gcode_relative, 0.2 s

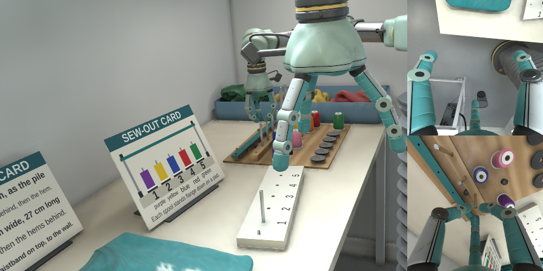R 440 -528 127, 0 0 -100, 4 100 0, 18, tips 0 -17 146, 15 9 146, -15 9 146. L 554 318 321, 0 0 -100, 0 -100 0, 142, tips 0 82 147, 71 -41 147, -71 -41 147. Camera 753 822 506, -9 -95 -29, -99 12 -11

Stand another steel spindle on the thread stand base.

T1 G91 G1 X1.0 Y0.1 Z-5.6 A0.0 B0.0 C0.0 S18.3
